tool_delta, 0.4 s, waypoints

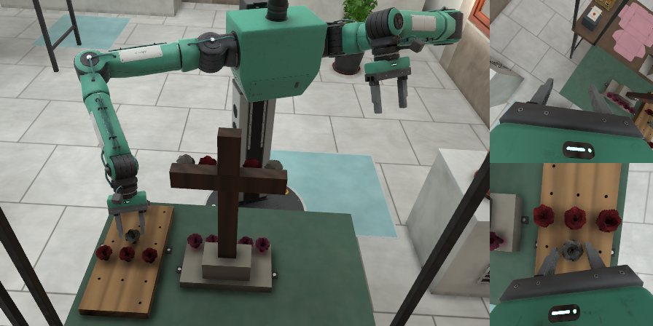R -309 960 783, 9 91 -41, -98 0 -22, 54. L 409 542 888, 20 87 -46, -92 0 -39, 72. Base. Camera 1845, 3 65 76, 100 -4 0

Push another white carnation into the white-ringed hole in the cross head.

R491500519500500500500 L500500500 B500500500
